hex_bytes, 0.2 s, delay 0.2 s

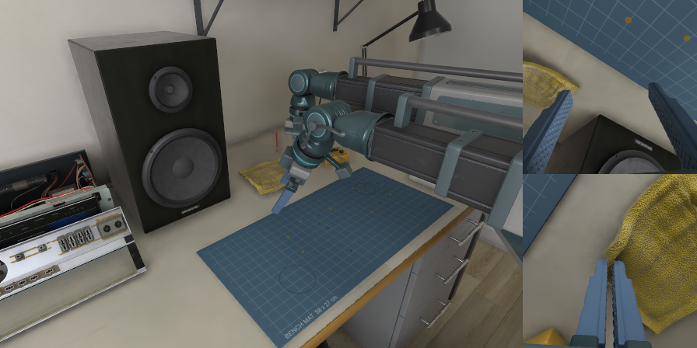R 90 431 789, -7 99 -9, -95 -4 32, 5. L 35 401 607, -33 87 36, -27 28 -92, 80. Camera 471, -1 50 87, 100 3 0

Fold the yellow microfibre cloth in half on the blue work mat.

8087EB7D27A98CF7FFEBF7CB72A8B873594184C000
